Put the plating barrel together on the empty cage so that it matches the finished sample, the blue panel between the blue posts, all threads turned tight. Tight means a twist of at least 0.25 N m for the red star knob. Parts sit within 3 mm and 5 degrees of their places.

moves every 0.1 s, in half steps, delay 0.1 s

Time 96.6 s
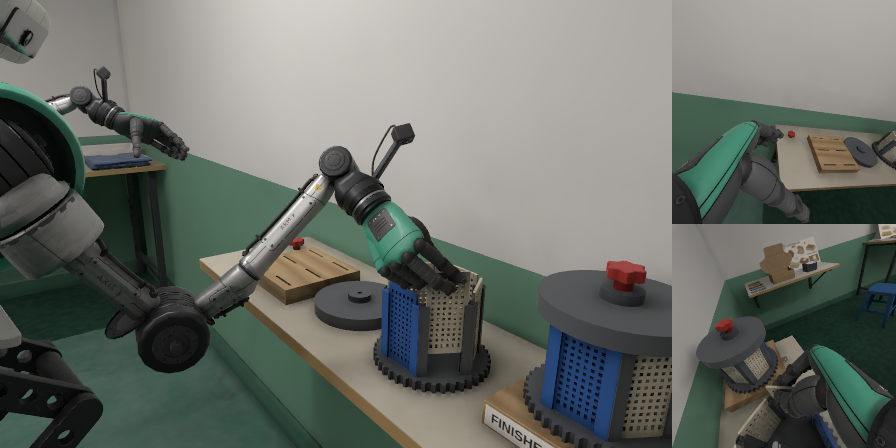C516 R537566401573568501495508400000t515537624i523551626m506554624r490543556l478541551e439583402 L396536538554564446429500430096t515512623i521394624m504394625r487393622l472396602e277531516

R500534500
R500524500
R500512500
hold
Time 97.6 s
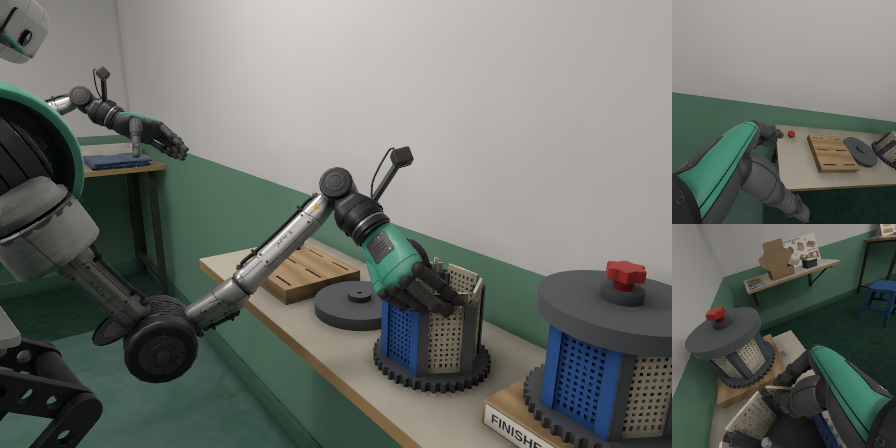C516 R537571401573568502495508400002t514535625i523550626m506554625r490543555l478541551e437584402 L395536538554564446429500430096t515512623i521394624m504394625r487393622l472396602e277531516

R501480502t500499500i500504501m500503500
R501456502t501498499i500506501m500504500
R498426506499498502500t501493499i501514500m500509500r500499502l500500502
R491410516496492505500t500488500i500521499m500514501r500498506l500499503
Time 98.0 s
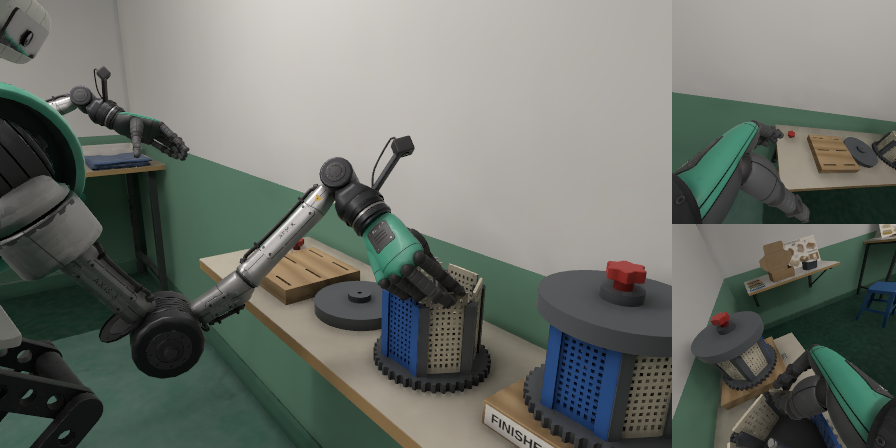C516 R537563402573568502495508400010t515532624i523555627m506559624r490543556l478541551e440582404 L396536538554564446429500430096t515512623i521394624m504394625r487393622l472396602e277531516

R481426544491478516500t500484500i500520499m500517501r500499505l501498506e535470517
R470458573486466527500t500483500i500519499m500518501r500499503
R465496590482458532500t500485500i501515500m500516500r500498504l500500503
R464518594480454534500t500491500m500509500l500500502
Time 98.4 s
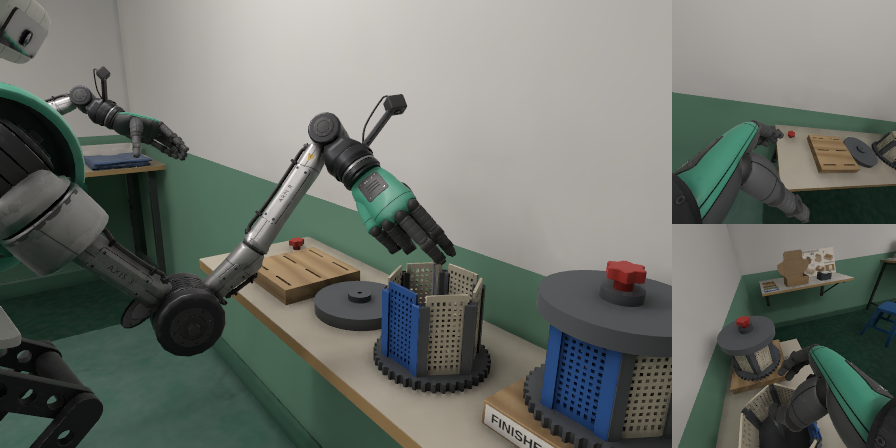C516 R531554414561579509515499401052t515513624i523580626m506581626r490541562l479539557e445577408 L396536538554564446429500430096t515512623i521394624m504394625r487393622l472396602e277530516

R463532596480454534500i500504500r500499503l500500502
R465532596482454534500r500500502
R465532596481456536500
R465532596482456534500r500501501
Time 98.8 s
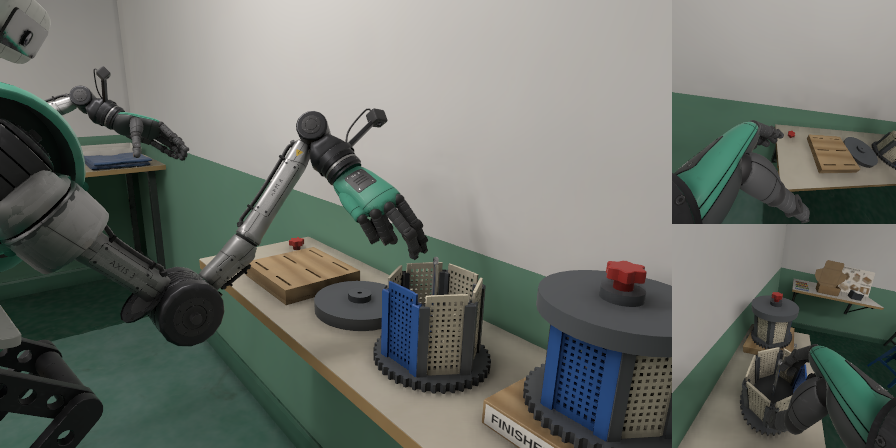C516 R522561433537592511546492411060t515509624i524584626m506584625r490540565l478539559e442576413 L396536538554564446429500430096t515512623i521394624m504394625r487393622l472396602e277530516

R463534597482454534500
R463536596482454534500e485484544
R466546592482458532500e484486539
R471560583485462529500e489492524
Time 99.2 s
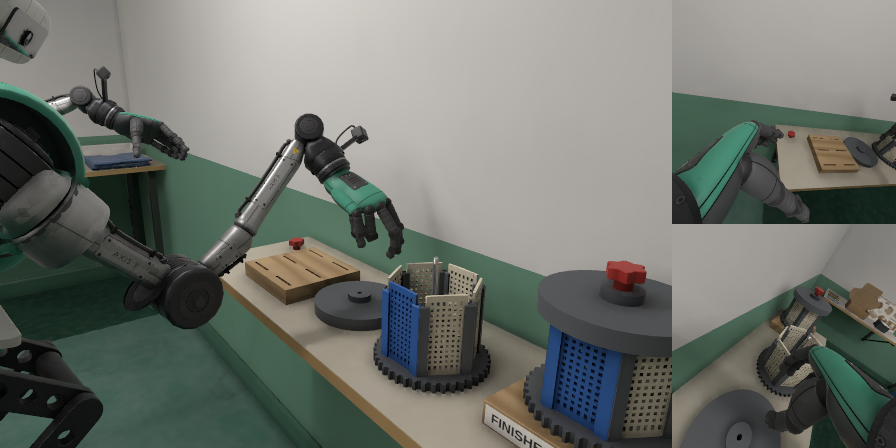C516 R513569452512599505572495431060t515509624i523584626m506584625r490540566l478539559e439573421 L396536538554564446429500430096t515512623i521394624m504394625r487393622l472396602e277531516

R478572560489472522500e497504495
R487578538494482513500e496514484
R495570515498492506500e491518483
R498554506
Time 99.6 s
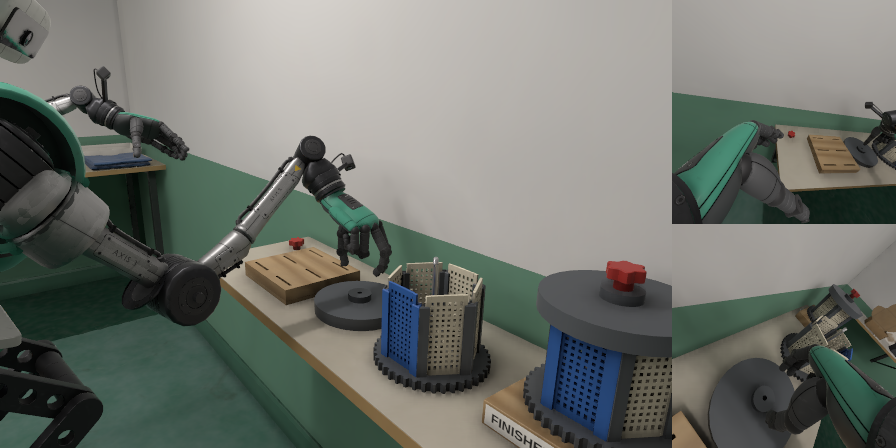C516 R509584461501600500581499442060t515509624i523584626m506584625r490540566l478539559e438575419 L396536538554564446429500430096t515512623i521394624m504394625r487393622l472396602e277531516

R500528500
R498512499500500500500
hold
hold
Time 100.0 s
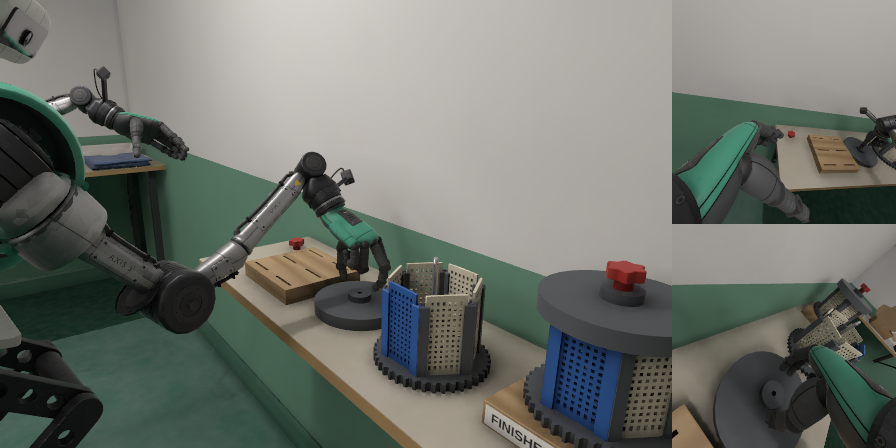C516 R509588461500600500582500442060t515509624i523584626m506584625r490540566l478539559e437576418 L396536538554564446429500430096t515512623i521394624m504394625r487393622l472396602e277530516

hold
R498514499
R499530498
R499538498
R500530500
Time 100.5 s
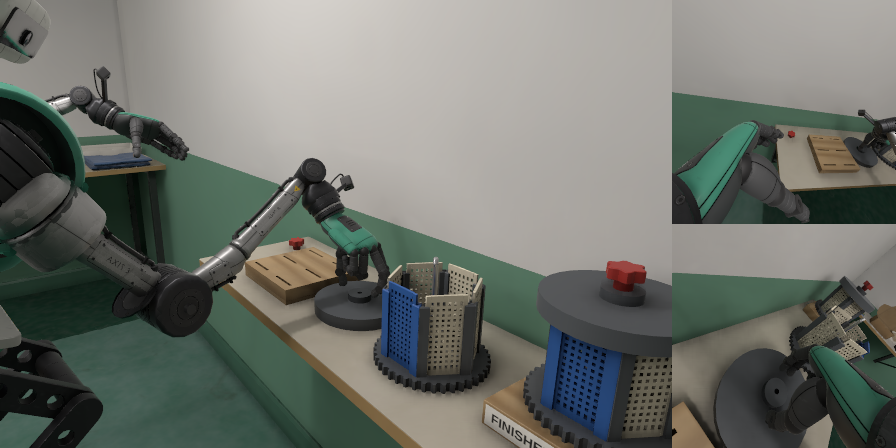C516 R509593461500600500582500442060t515509624i523584626m506584625r490540566l478539559e436578417 L396536538554564446429500430096t515512623i521394624m504394625r487393622l472396602e277530516

R500518500
hold
R498502499
hold
Rt500501500
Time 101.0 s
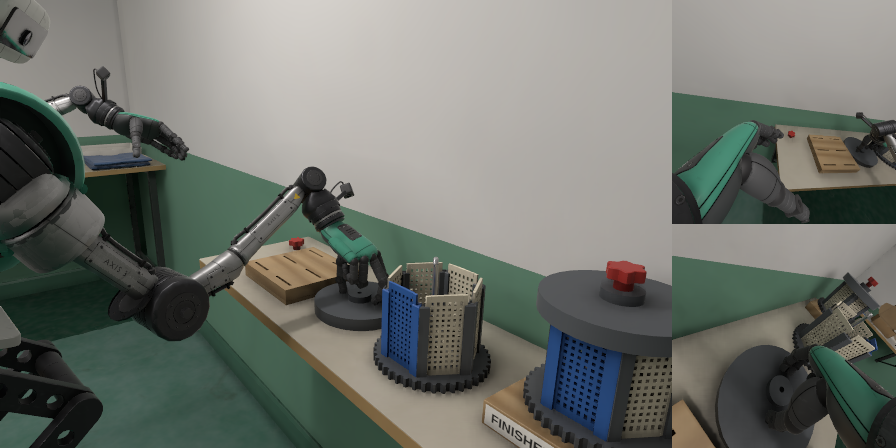C516 R509594461501600500581499442060t515509624i523584626m506585625r490540566l478539559e435578417 L396536538554564446429500430096t515512623i521394624m504394625r487393622l472396602e277530516

Rt500506500i500495500m500494500
Rt500511500i500490500m500489500
Rt500512500i500488500m500488500
Rt500511500i500488500m500488500
Rt500510500i500494500m500498500
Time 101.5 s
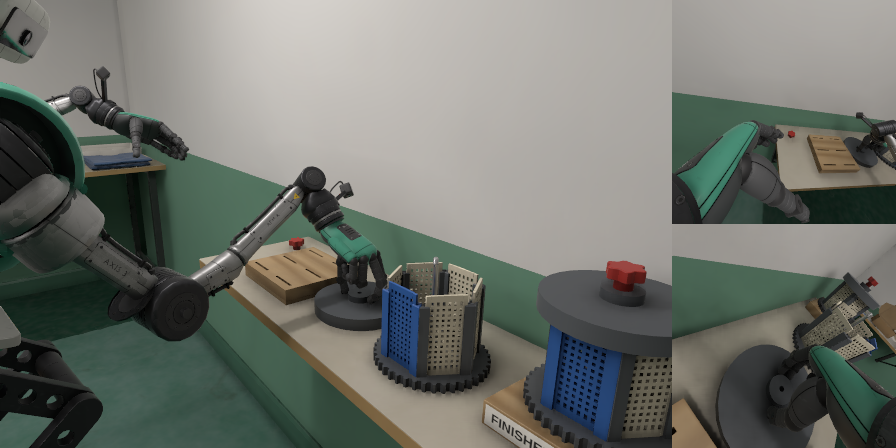C516 R509594461500600500582500442042t515517625i524574626m506575626r490540566l478539559e435578417 L395536538554564446429500430096t515512623i521394624m504394625r487393622l472396602e277530516

Rt500501499i500498499m500498499
Rt501509498i499495498m500495498r500500498l501500499
Rt501516496i499491497m500491497r500500497l501500497
R500502500t501518496i499490498m500490497
Rt501519496i499489498m499489497r500500497
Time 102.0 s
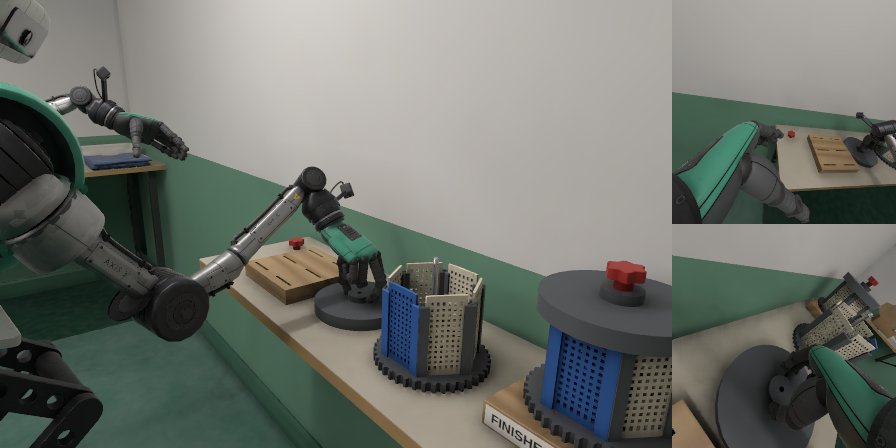C516 R509595461500600500581500442037t515520624i524571625m507573625r490540564l479540557e435578417 L396536538554564446429500430096t515512623i521394624m504394625r487393622l472396602e277530516

Rr500500497l500500498
Rl500500498
Rm500490497r500500497l500501498
hold
Rr500501497l500501498
